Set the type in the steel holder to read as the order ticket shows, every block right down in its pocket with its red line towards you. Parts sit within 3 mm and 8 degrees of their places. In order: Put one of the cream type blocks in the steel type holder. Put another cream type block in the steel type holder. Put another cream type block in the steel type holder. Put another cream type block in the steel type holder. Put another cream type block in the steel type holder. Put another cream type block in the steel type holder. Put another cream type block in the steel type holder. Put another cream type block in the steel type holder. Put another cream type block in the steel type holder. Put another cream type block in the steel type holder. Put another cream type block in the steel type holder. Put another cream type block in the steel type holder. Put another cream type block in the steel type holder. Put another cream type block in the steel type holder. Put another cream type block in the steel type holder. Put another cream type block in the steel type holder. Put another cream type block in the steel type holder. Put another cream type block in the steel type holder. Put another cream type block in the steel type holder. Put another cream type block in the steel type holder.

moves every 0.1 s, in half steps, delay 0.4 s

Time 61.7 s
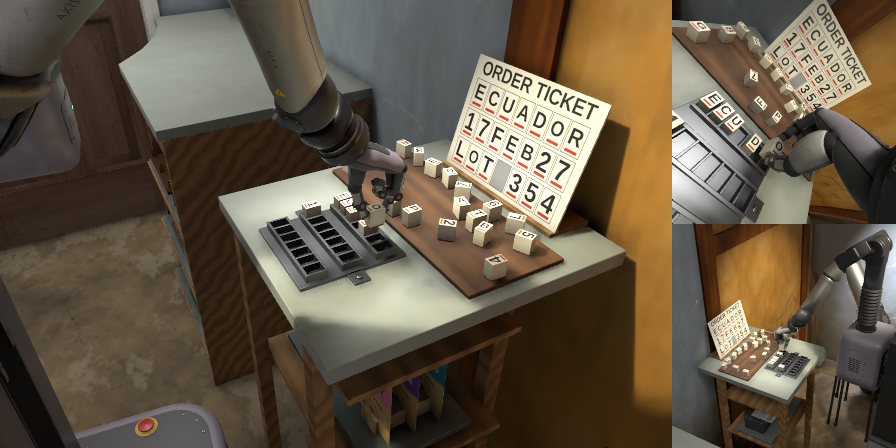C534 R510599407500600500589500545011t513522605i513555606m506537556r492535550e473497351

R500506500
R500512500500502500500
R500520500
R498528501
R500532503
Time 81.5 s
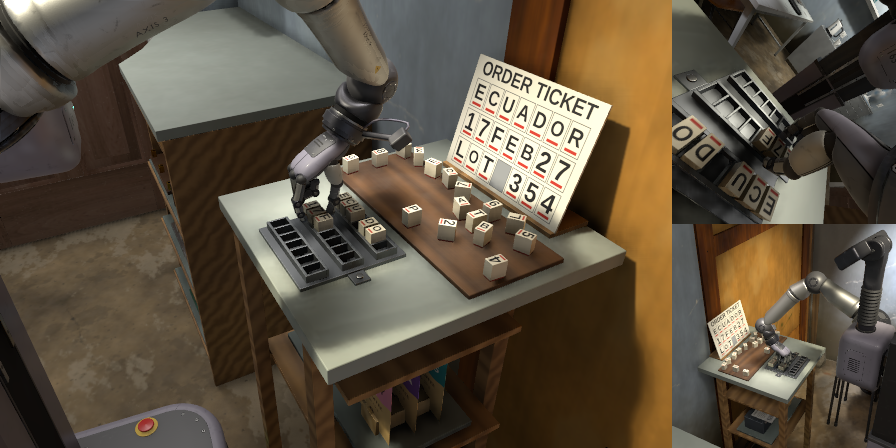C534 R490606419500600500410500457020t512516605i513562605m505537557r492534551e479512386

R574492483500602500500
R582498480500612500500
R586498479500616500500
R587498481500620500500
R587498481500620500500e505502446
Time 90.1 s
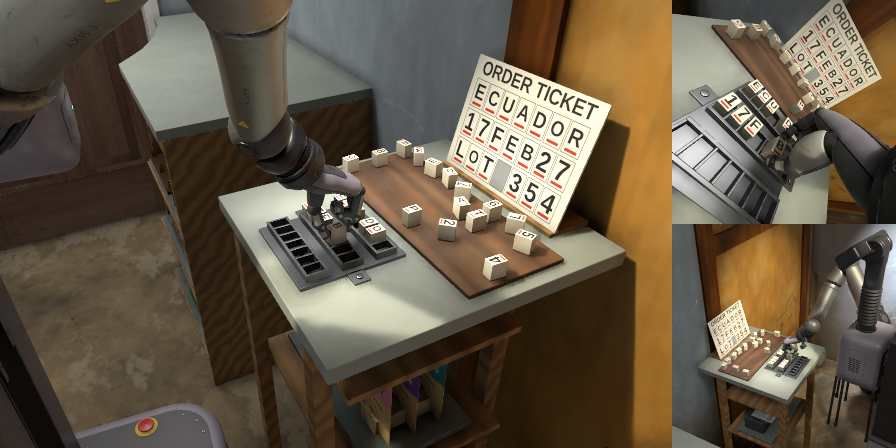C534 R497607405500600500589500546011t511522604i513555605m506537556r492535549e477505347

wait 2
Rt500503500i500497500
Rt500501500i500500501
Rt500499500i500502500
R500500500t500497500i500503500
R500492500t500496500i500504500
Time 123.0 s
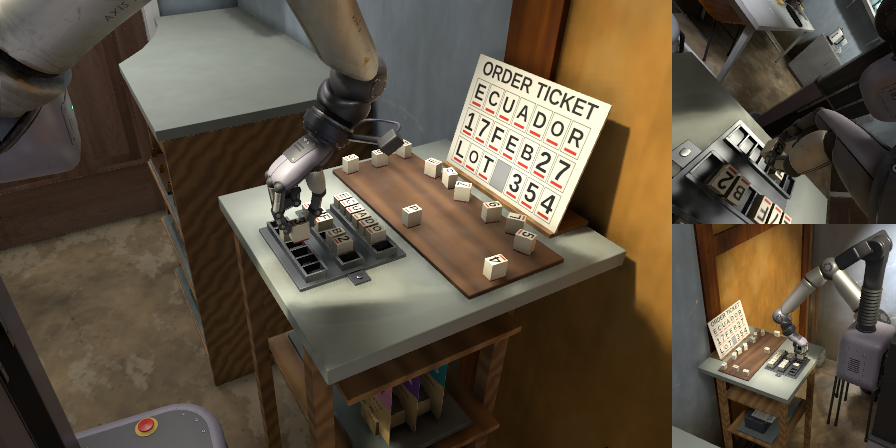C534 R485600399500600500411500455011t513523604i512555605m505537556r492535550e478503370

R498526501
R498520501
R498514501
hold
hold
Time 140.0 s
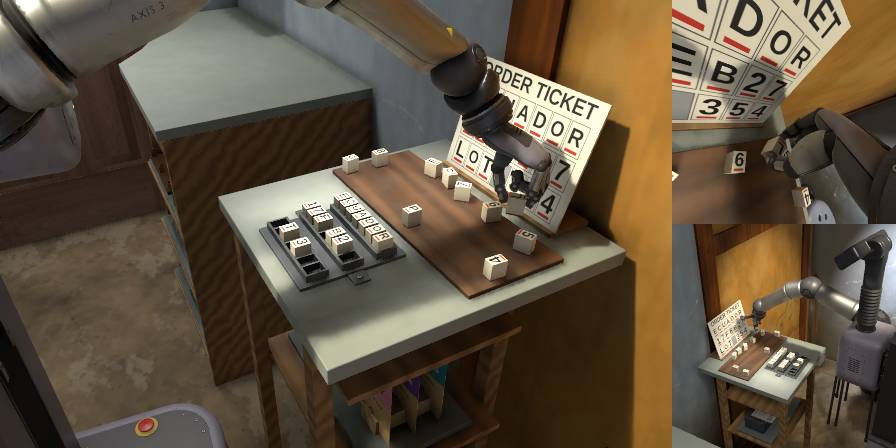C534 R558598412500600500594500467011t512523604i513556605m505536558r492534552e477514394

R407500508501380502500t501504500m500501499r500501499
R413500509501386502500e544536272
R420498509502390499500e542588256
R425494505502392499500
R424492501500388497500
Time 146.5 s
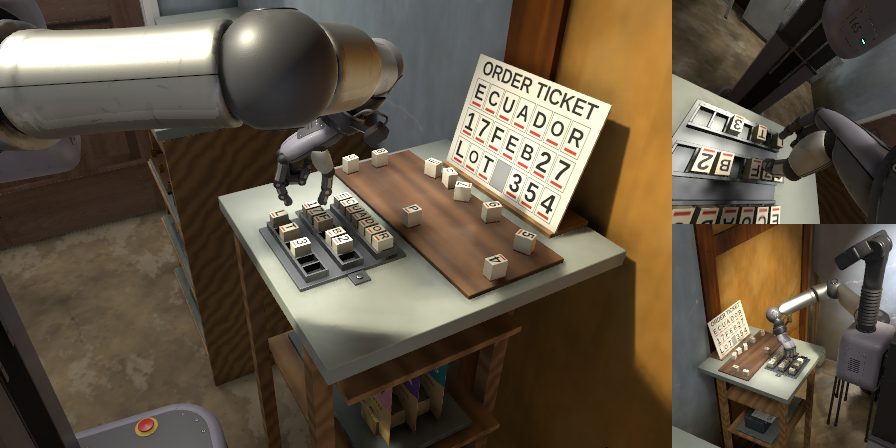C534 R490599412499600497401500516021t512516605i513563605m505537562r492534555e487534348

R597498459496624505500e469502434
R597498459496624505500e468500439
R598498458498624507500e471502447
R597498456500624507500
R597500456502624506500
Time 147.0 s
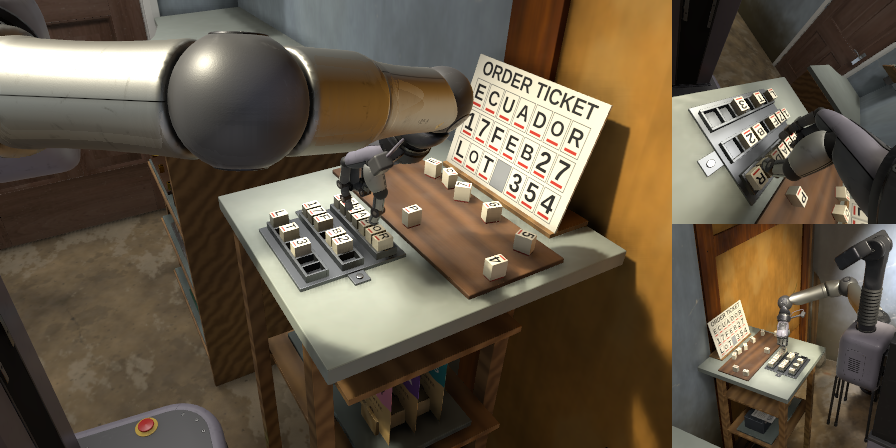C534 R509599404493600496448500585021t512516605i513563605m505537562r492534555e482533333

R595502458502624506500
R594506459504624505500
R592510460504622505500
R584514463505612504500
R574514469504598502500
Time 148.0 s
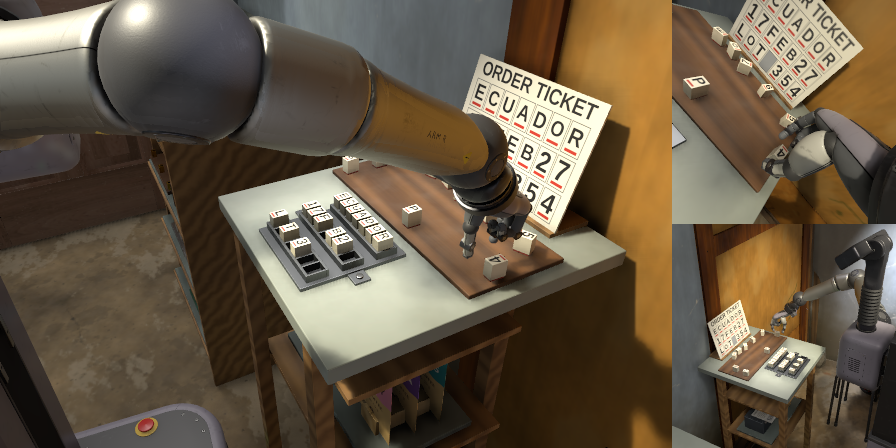C534 R545602389491599514586500550021t512516605i513563605m505537562r492534555e478522330

hold
R498498501
hold
R497504502
R497512502
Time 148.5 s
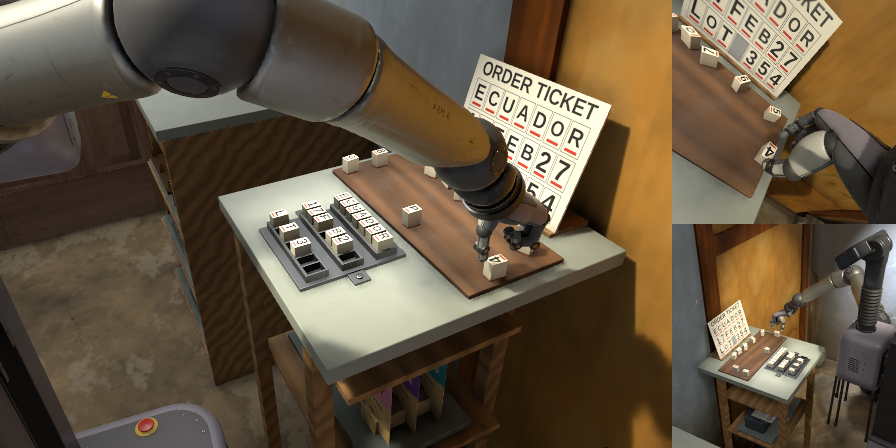C534 R548603387493598516592500539021t512516605i513563605m505537562r492534555e479519334

R497520502
R498524501
R498522501
R498518501
R498512501
R498506501
hold
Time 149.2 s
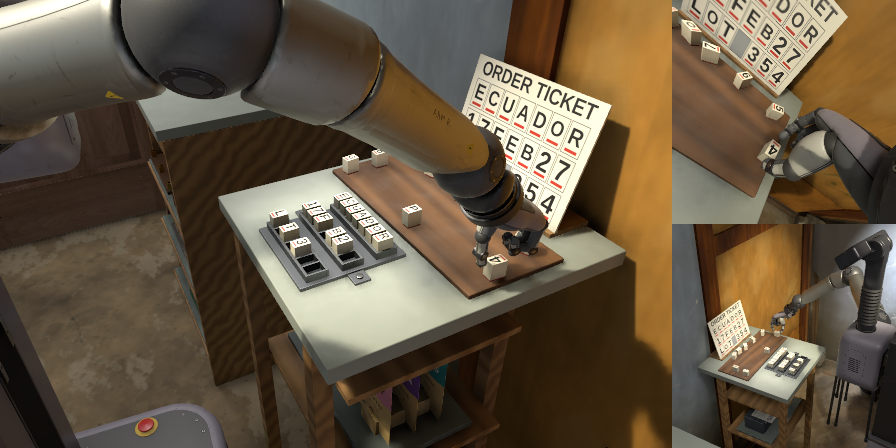C534 R548606387493598516592500539021t512516605i513563605m505537562r492534555e480520335

hold
hold
Rt500505500i499497500
Rt500512500i500489500
hold
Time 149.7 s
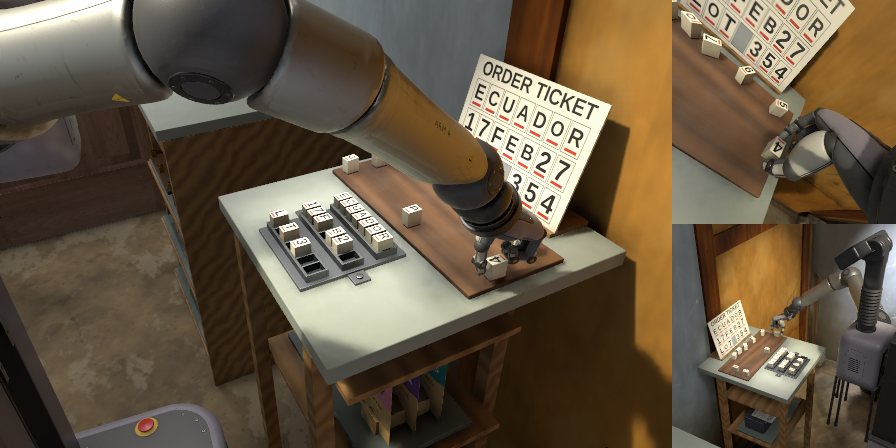C534 R548608387493598516592500539021t512516605i513563605m505537562r492534555e480521336

R498496501t500504499i500497499
R498490501t501504498i501496498m500500497r500500498
R498480501
R497466502t501507499i501494499r500500497
R497452502500498500500m500500497
R490446503500488500500r500500498
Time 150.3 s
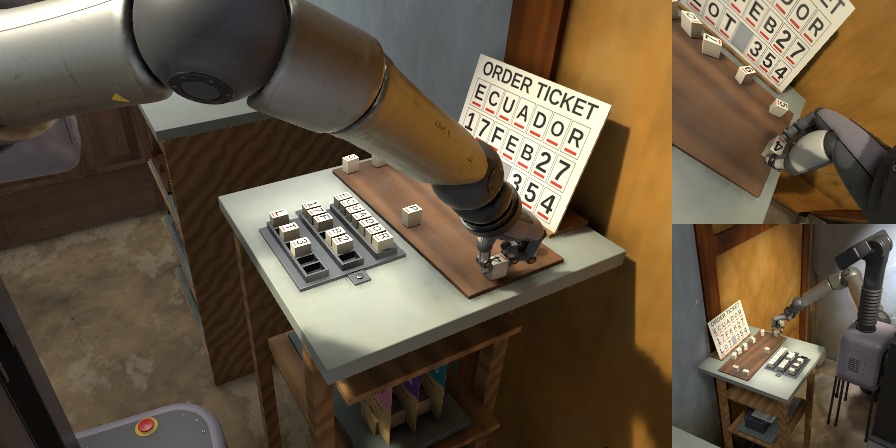C534 R548608387493598516592500539011t512523605i513557605m505537562r492534555e480521336

R480448503500472500500t500506499m500500497r500500498
R462462503498446501500
R450476502498420501500
R436488504500398500500r500501499
R428492506502382499500
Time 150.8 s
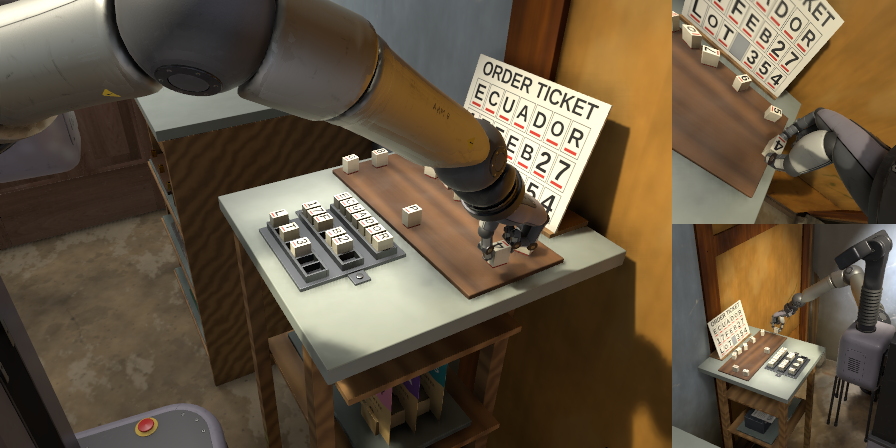C534 R547601388493598516591500542010t513524605i513557605m506537557r492534552e477520331

R421494508502374499500
R417496509502370499500
R417496509503370500500
R415498510501370502500
R415498510501370502500e530512548
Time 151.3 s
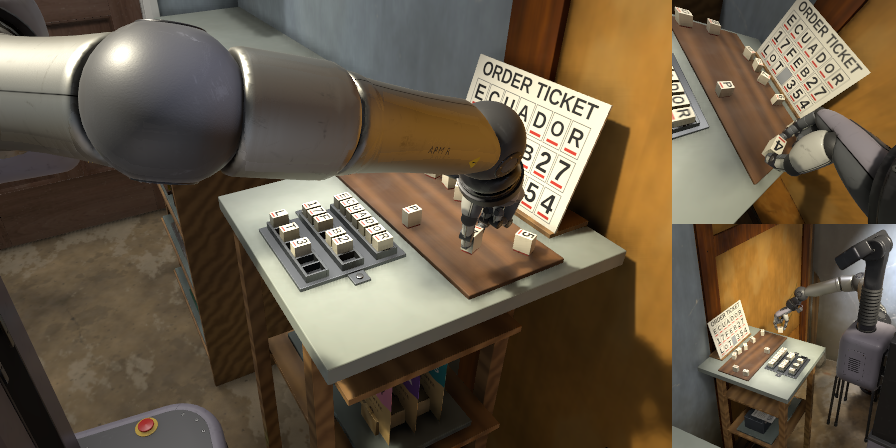C534 R536597388485598508552501585010t513524605i513557605m506537556r492535550e475531323

R415498510500370500500
R416498507500370500500
R416500507500370500500
R414500508498370501500
R414502508498370501500e517492544
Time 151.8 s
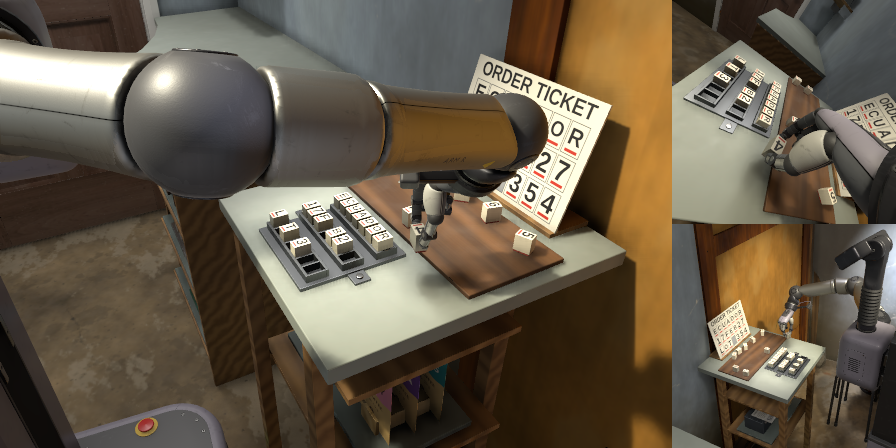C534 R520597389484598494467500594010t512524605i513557605m506537556r492535550e480534331

R416504507500372500500
R416508504500374500500
R422512505500384500500
R431512504498398501500
R448510503498424501500
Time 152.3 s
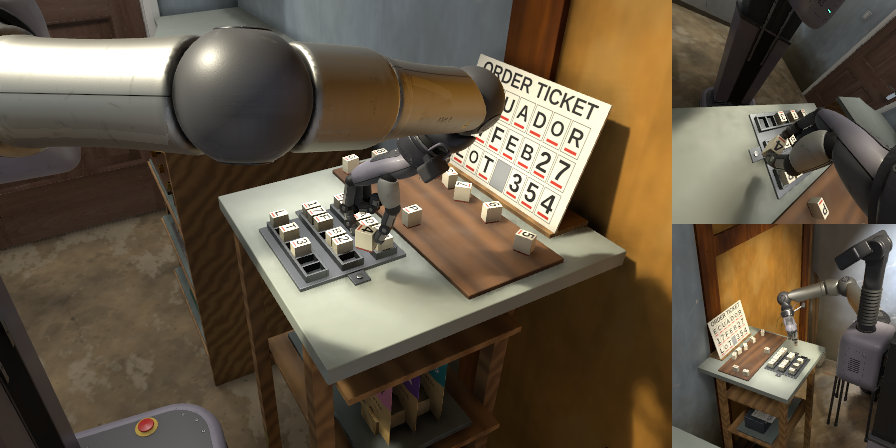C534 R504597390494598484406500533010t512524605i513557605m506537556r492535550e484533340

R465506503500450500500e505500516
R481504501500472500500e502504506
hold
R496500501
hold
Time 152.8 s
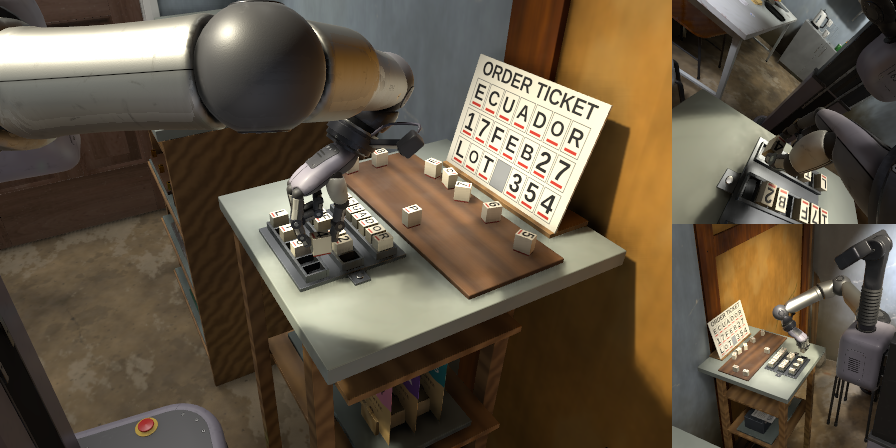C534 R491599391506598484407500463010t512524605i513557605m506537556r492535550e486530345

hold
R498502501500502500500
R500508503500504500500
R500518503
R500524503
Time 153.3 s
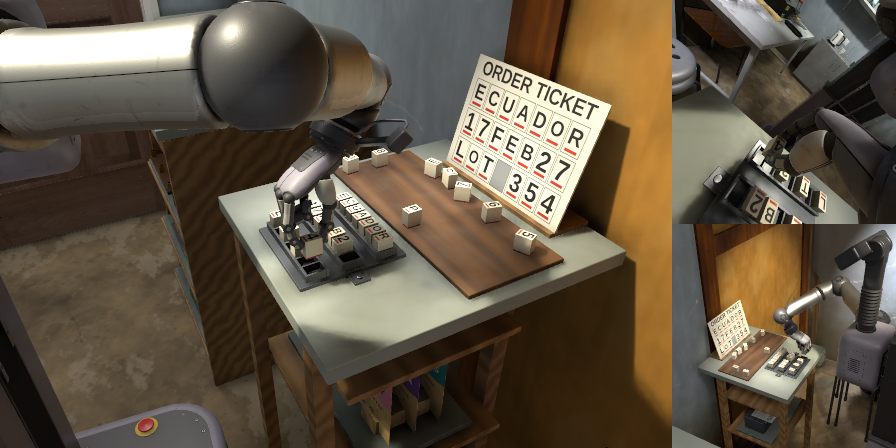C534 R489600391508599485411500455010t512524605i513557605m506537556r492535550e486531345

R500530503500502500500
R500532503
R498530501
R498526501
R498518501
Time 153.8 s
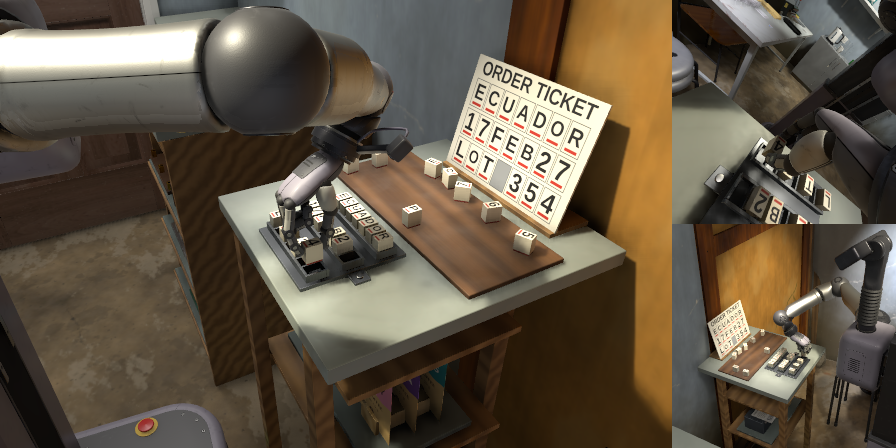C534 R489603391507599484410500456010t512524605i513557605m506537556r492535550e486533346

R498512501
R498506501
hold
hold
Rt501503499i500497499
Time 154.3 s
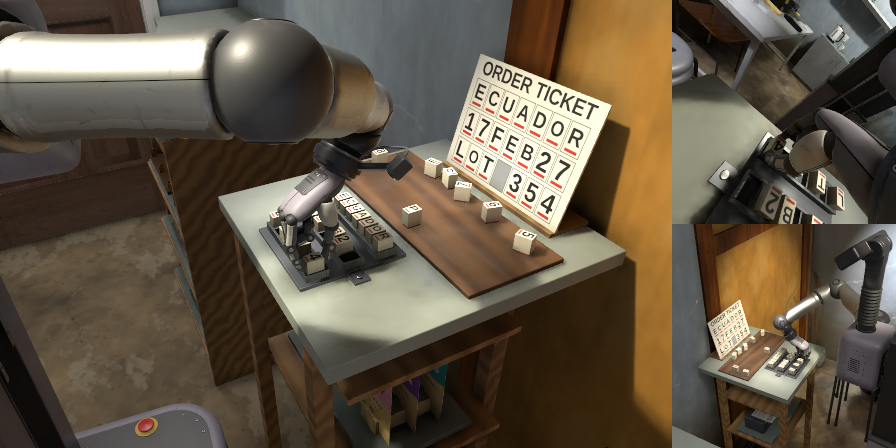C534 R489609391507599485410500457010t512524605i513556605m506537556r492535550e487535347

Rt499500500i500500501
Rt500498500i500502500
Rt500497500i500503500
R498492501t500496500i500504500
R498482501t500493500i500505500m500500502r500500501
R498464501499502498500i500503500m500500504r500499503
R501452504499506498500m500500505r500499504
R509448509500520500500t500499500r500499504
R517452517503538500500m500500502e496492488
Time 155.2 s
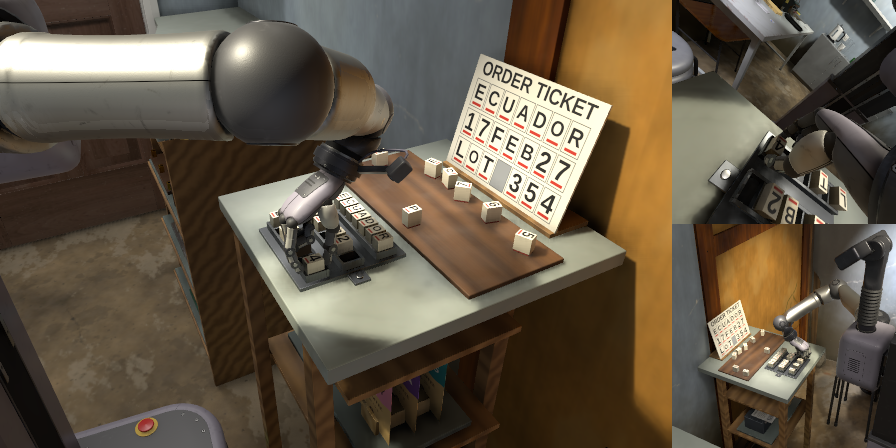C534 R489609391507599485410500457016t512520605i513561605m506537556r492535550e487534347

R533466528503566500500m500500501e497502490
R546482536504590499500m500500501e500510493
R556492543504608499500e498518487
R561496547506618501500e496518481
R563498548506624498500
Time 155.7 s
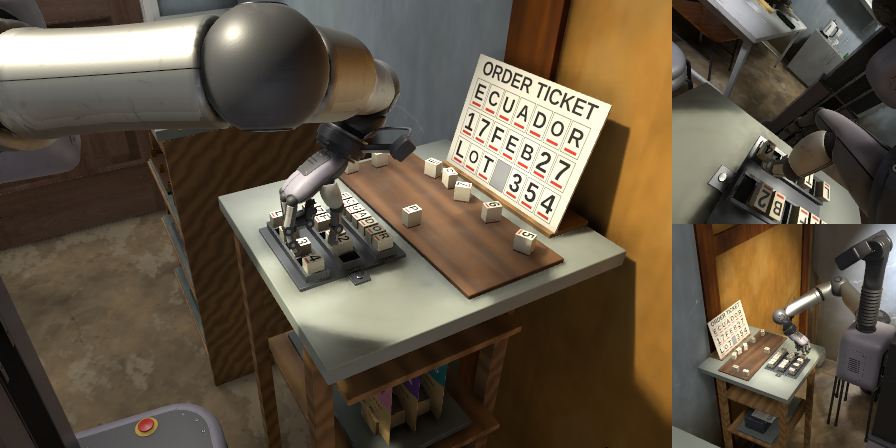C534 R491600392505599484405500468021t512516605i513563605m506537561r492533555e486532345

R564498547506624498500r500500501
R564498547505626496500
R563498548505626496500
R563498548505626494500
R563498548504626492500
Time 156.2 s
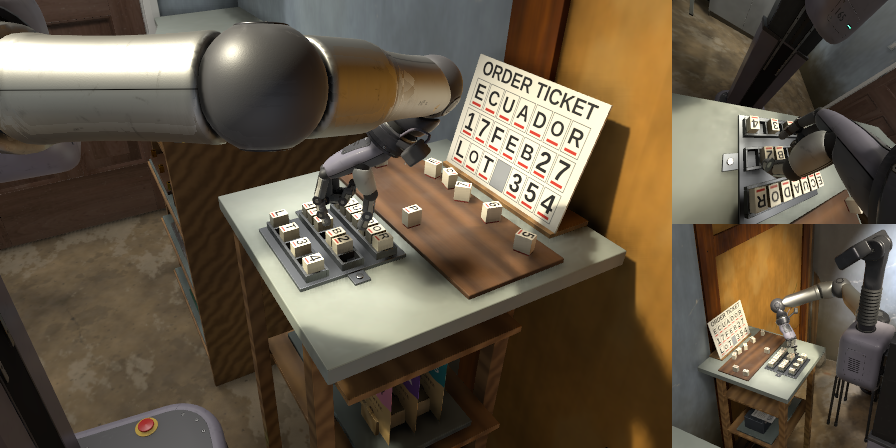C534 R502599401495599487409500542021t512516605i513563605m506537562r492533555e485534342

R563496548504626492500e487478475
R561498550502624493500
R557498550502622493500
R554498550501618494500
R548496549501608494500
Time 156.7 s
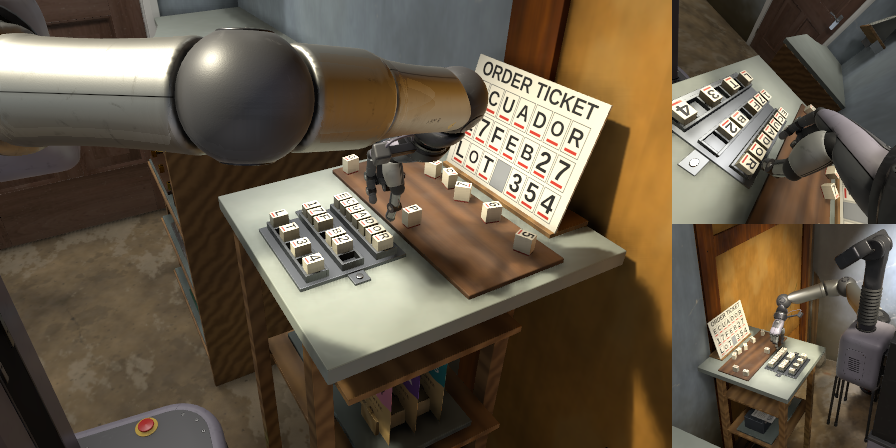C534 R515599411491599496473501596021t512516605i513563605m506537562r492533556e483532336

R543496543501596494500
R540496535498588494500
R542496531496588495500
R547492530496590495500
R552492534498596494500
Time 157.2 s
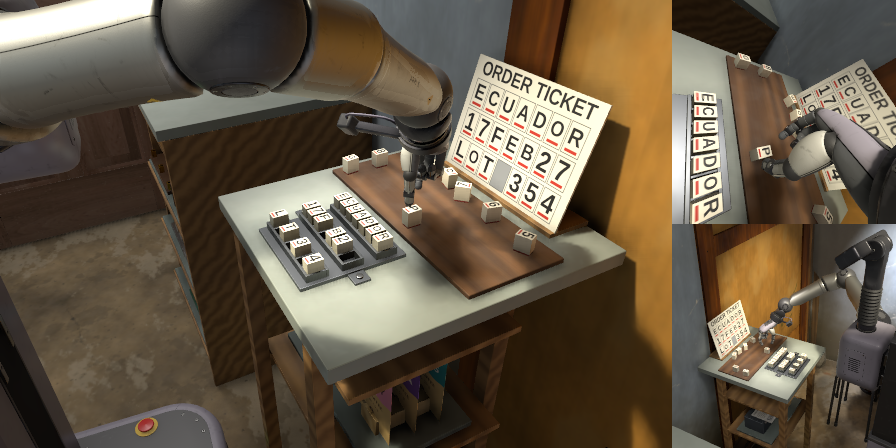C534 R526599421493600502552502586021t512516605i513563605m506537562r492533556e482514350

R557498540497604492500e429530691
R556508546496612495500e448564657
R551514549495608496500e477584611
R543518545496598498500e503588565
R529516533497574500500e516576533
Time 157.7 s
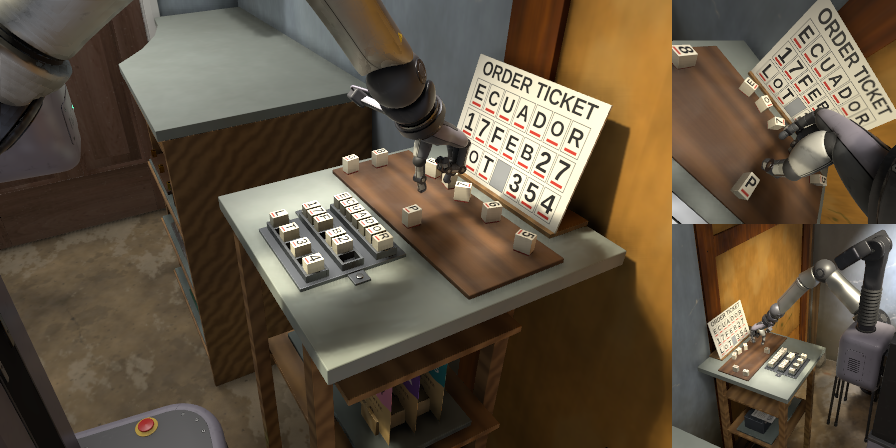C534 R536599427497600502592501540021t512516605i513563605m506537562r492533556e470502393

R519510519497550500500e518556511
hold
R502502503500512500500
R498500501
hold
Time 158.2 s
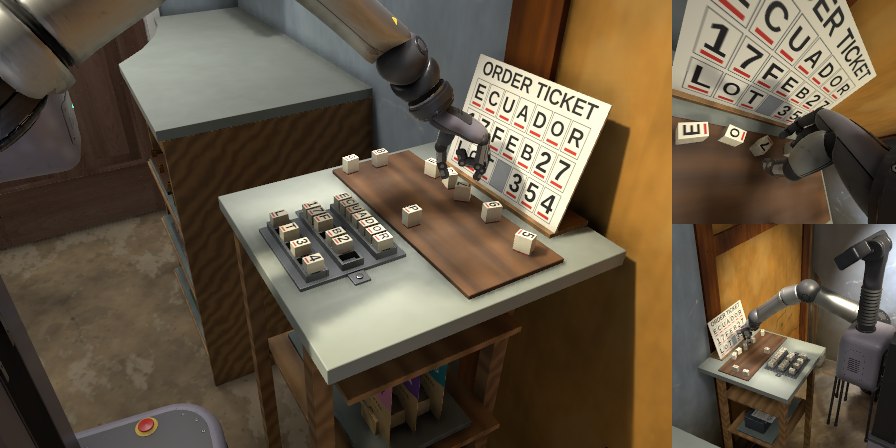C534 R546602435500600500597500476021t512516605i513563605m506537562r492533556e469517407

hold
hold
hold
hold
R499496498
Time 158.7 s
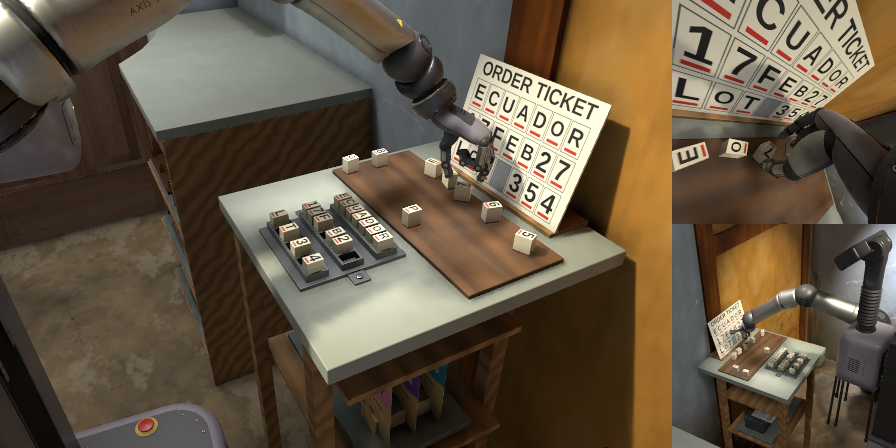C534 R546603436500600500595500468021t512516605i513563605m506537562r492533556e470519407

hold
hold
R497498500
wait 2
R497506500
R497516500
R497524500e509516499
R498526501e511518495
R498522501e512516493
R498516501e510512493
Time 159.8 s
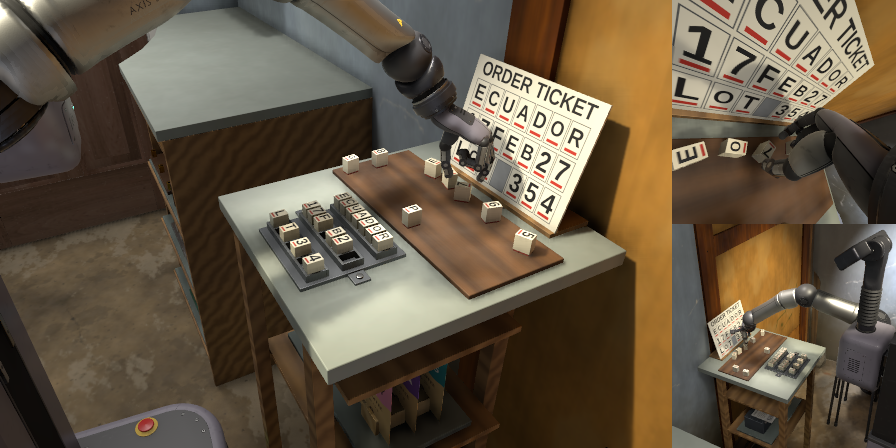C534 R546603435500600500595500468021t512516605i513563605m506537562r492533556e470519407

R497508500
hold
R499500498
hold
hold
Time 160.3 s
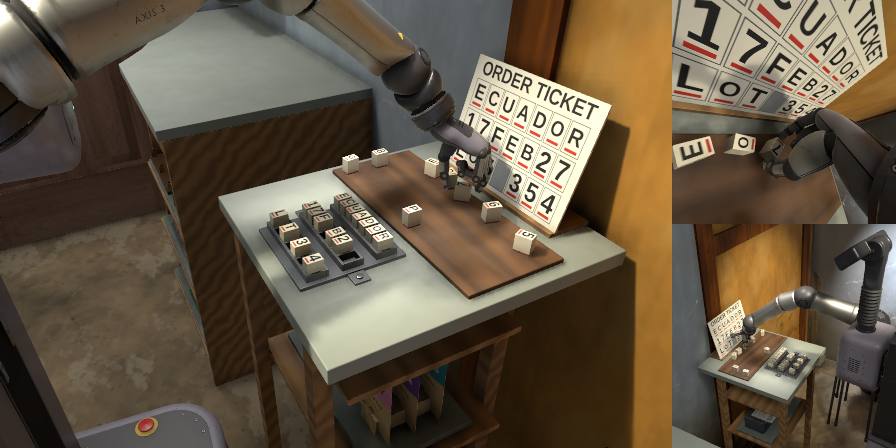C534 R546607435500600500595500468021t512516605i513563605m506537562r492533556e472522406

hold
Rt500509500i500492500
Rt500503500i500496500
Rt501507499i501494499m500500499r500501498e507500492
Rt500505500i500495500m500500501r500501500
R497492500t500504500m500500501
R497482500t500500499i499500500r500500501
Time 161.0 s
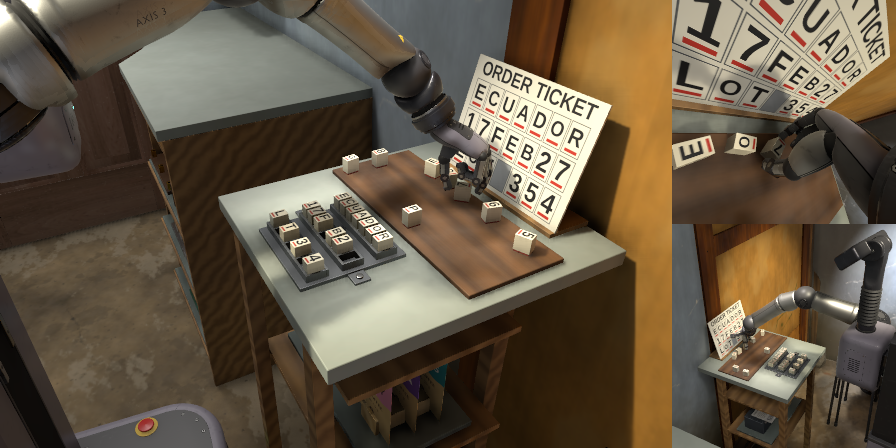C534 R546608435500600500595500468016t512519605i513559605m506537562r492533556e472522406

R497466500t501504498i501496498m500500498r500500498
R497450500500498500500m500500497
R493444498500486500500t501506499i501495499
R487446492500472500500t500506499m500500497r500500498
R477460482500446500500r500500498e490428460
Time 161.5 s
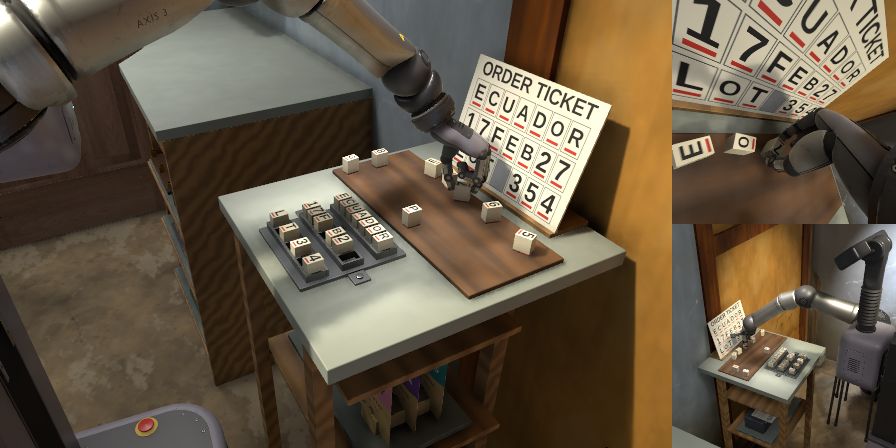C534 R546607435500600500595500468012t512522604i512557605m506537563r492534556e473520405

R466474473500420500500i500494499m500500497r500500498e493424443
R456488463500398500500e502428424
R448494459500384500500m500500498r500500498
R448498459500386500500
R450500465501392502500e558500319
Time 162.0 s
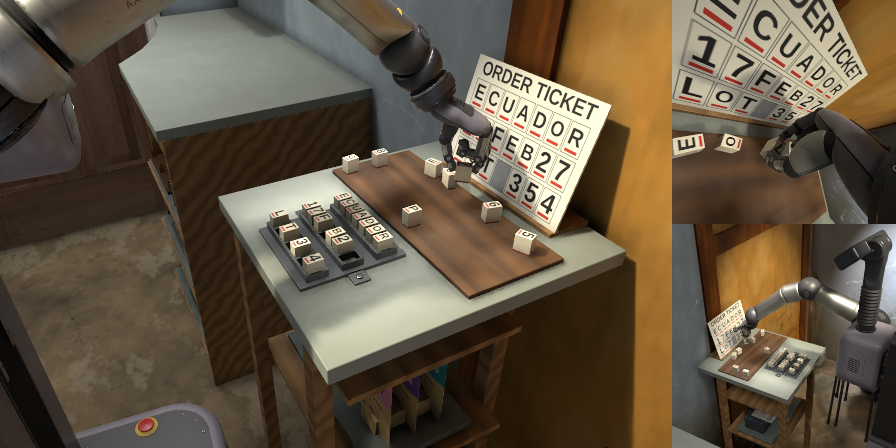C534 R545597434500600500599500485010t513523604i513556605m506537558r492534552e471508399

R455500469501400502500e570548280
R460500470500402500500e565596267
R464496464502404499500
R463494460502400499500
R460494455500392500500
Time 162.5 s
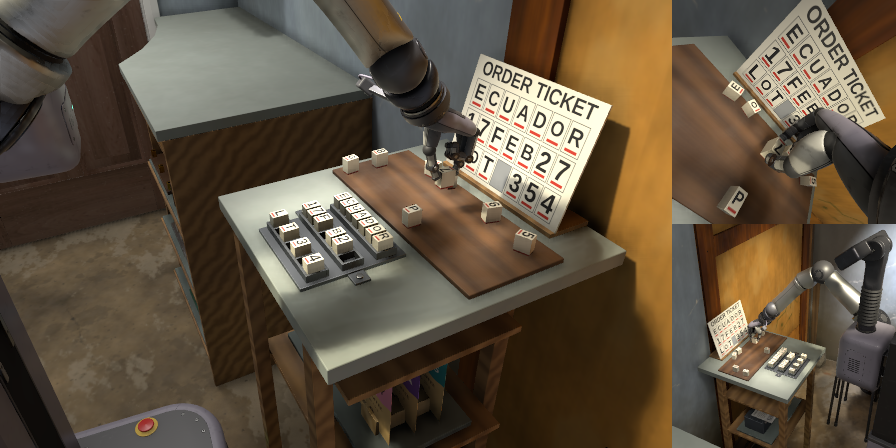C534 R535597426499600499582501557010t513523604i513556605m506537556r492534550e477503373

R456496453500382500500
R450496452500374500500
R449498453503370500500
R445498456503368500500
R447498457501368502500e513530528
